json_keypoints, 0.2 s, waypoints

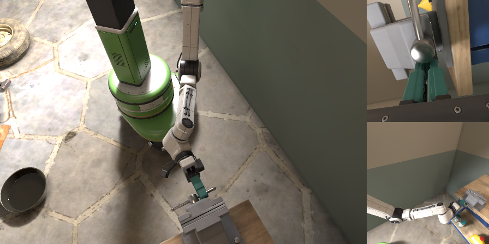R 598 -719 948, 71 -70 0, 4 4 -100, 10. Camera 715 -993 1906, -24 46 -85, 94 34 -8
{"arm": {"points": [513.2, -634.6, 948.0, 597.8, -719.7, 962.7, 598.9, -718.5, 933.0]}}

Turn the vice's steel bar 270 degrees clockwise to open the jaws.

{"arm": {"points": [511.6, -636.1, 958.0, 594.4, -723.1, 967.0, 599.1, -718.2, 948.0]}}
